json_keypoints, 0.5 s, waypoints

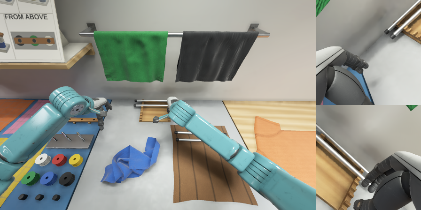R 591 -63 828, 25 -1 -97, 97 -1 25, 26, tips 15 27 125, 21 68 126, 4 67 125. L 539 240 853, 0 0 -100, -100 0 0, 96, tips 15 12 123, 21 -106 124, 4 -106 125. Base. Head 0 45. Camera 181 0 1289, 71 0 -71, 0 -100 0
{"right": {"points": [560.9, -62.8, 944.0, 568.4, -63.2, 822.1, 612.8, -63.7, 833.4], "thumb": [15.3, 26.7, 124.7], "index": [20.8, 67.8, 125.6], "middle": [3.7, 67.2, 125.0]}, "left": {"points": [539.5, 240.2, 972.8, 481.5, 240.4, 852.8, 597.5, 240.4, 852.8], "thumb": [15.1, 12.0, 123.1], "index": [21.2, -105.6, 124.3], "middle": [4.1, -106.2, 125.3]}, "base": [0.0, 0.0, 0.000], "head": [0.001, 0.785]}

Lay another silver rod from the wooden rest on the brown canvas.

{"right": {"points": [618.9, 7.6, 928.6, 641.4, 7.4, 808.4, 684.4, 7.1, 825.4], "thumb": [15.5, 26.7, 124.8], "index": [20.8, 67.2, 125.4]}, "left": {"points": [539.4, 240.5, 972.7, 481.4, 240.5, 852.7, 597.4, 240.5, 852.7]}, "base": [-0.2, 0.0, 0.000], "head": [0.003, 0.784]}
